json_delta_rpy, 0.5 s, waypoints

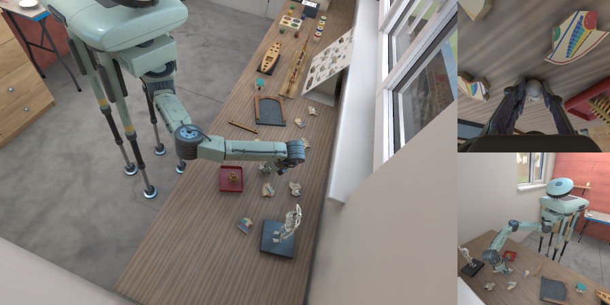R 757 119 784, -31 7 -95, -20 -98 -1, 30. Base. Camera 955 -462 1682, -34 48 -81, 73 68 10

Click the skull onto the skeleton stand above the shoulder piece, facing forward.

{"arm": {"position": {"x": 0.1, "y": 0.6, "z": 33.5}, "rotation": {"roll": 0.0, "pitch": 0.1, "yaw": 0.0}, "grip": 0.17}, "base": {"forward": -0.2, "left": 0.1, "turn_left": 0.0}}
